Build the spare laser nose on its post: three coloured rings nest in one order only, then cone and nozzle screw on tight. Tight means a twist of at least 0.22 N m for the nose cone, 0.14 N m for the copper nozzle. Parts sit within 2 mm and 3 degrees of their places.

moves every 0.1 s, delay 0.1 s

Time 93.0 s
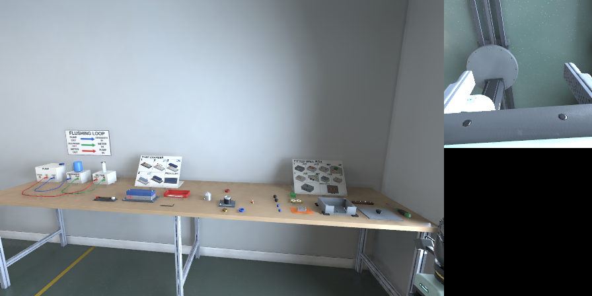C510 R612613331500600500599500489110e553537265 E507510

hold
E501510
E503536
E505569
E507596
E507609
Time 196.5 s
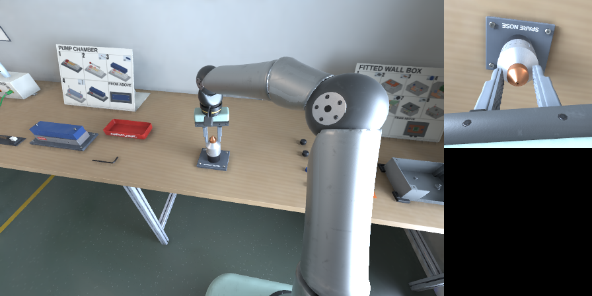C546 R492624379500600500400500494035e545542309 E510546

R500500500500501500465
hold
hold
hold
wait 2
R500500500500513500500
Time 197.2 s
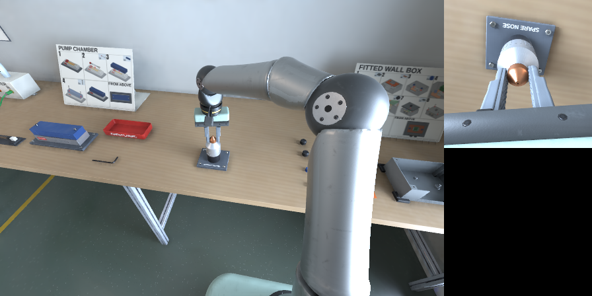C546 R492624379500600500400500494025e545542309 E510546

R500500500500528500500
R499500500500540500500
R499500500500548500500
R499500500500551500500
R499500500500552500500
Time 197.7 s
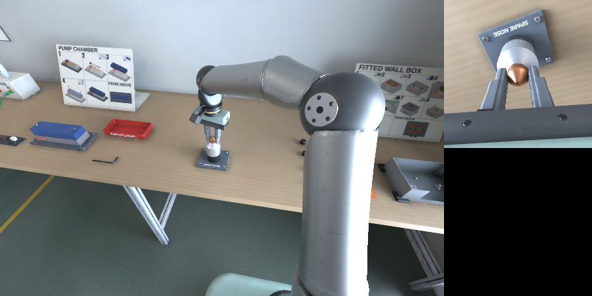C546 R492624379500600500413500549025e541540307 E510546

R499500500500552500500
R499500500500552500500
R499500500500551500500
R499500501500551500500
R499500501500552500500
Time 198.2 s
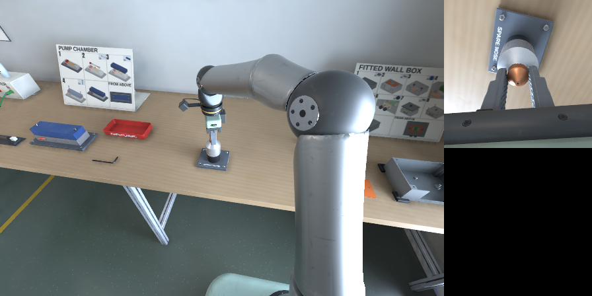C546 R492624379500600500494500600025e535538304 E510546

R499500501501552500500
R499500501501552500500
R499500501500552500500
R499500501500552500500
R499500501501552500500
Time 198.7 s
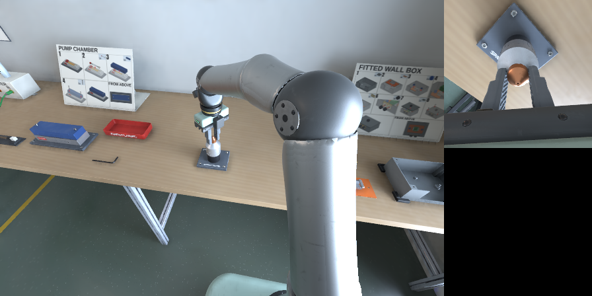C546 R492624379500600499581500559025e530538302 E510546

R499500502501552500500
R499500502501552500500
R500500502501552500500
R500500502501552500500
R500500501501552500500
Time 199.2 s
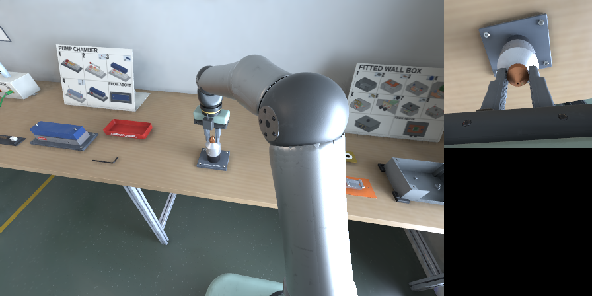C546 R492624379500600500593500463025e525537299 E510546

R500500501501552500500
R500500501500552500500
R500500501500552500500
R500500501501552500500
R499500501501552500500
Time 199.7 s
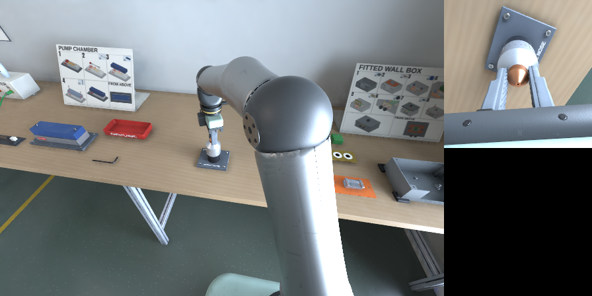C546 R492624379500600500520500402025e520537297 E510546

R499500501500552500500
R499500501501551500500
R500501501501544500500
R501501500500533500500
R501501500500518500500
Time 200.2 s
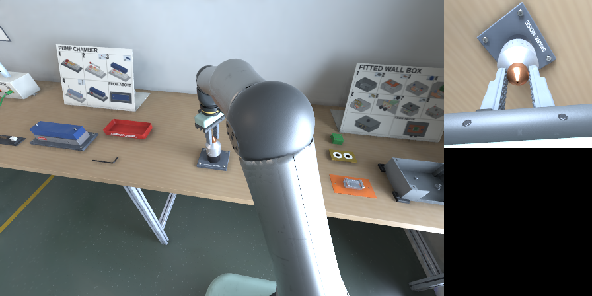C546 R492624379500600500432500427025e515538296 E510546

R500500500500506500500
R500500500500502500500
hold
R500500500500501500517
hold
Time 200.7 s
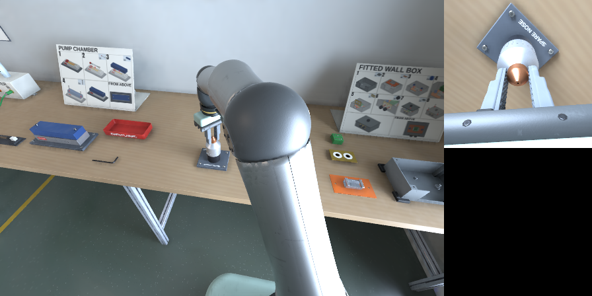C546 R492624379500600500421500438025e514538295 E510546

hold
hold
hold
hold
R500490500500500500538
R500479500
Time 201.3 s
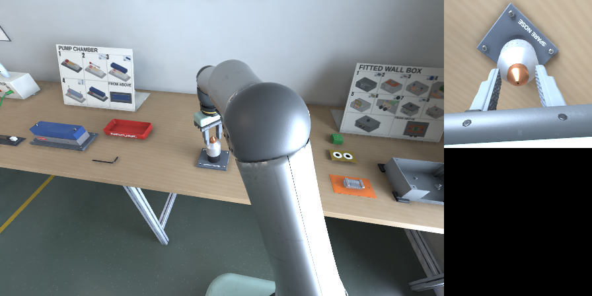C546 R492623379500600500421500439042e514538295 E510546

R500468500
R500461500
R500460500
R500465500
R500474500
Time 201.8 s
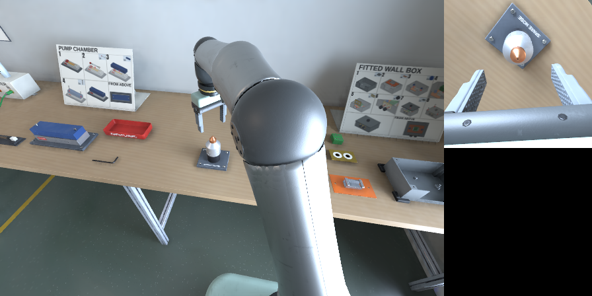C546 R492604379500600500421500439080e516536293 E510546

R500482500
R500491500
hold
R500500500
hold
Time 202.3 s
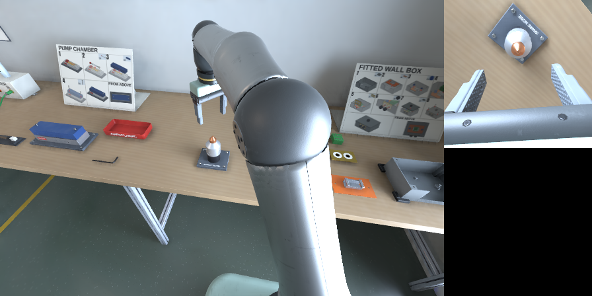C546 R492598379500600500421500439080e517535292 E510546

hold
hold
hold
hold
hold
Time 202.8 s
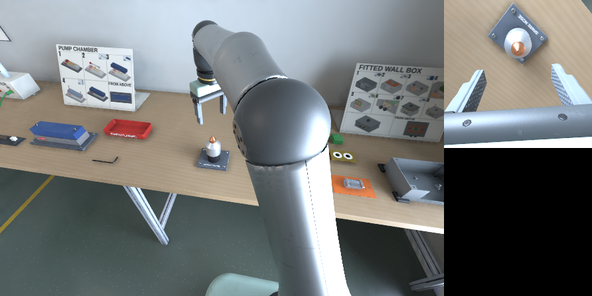C546 R492598379500600500421500439080e517536292 E510546

done
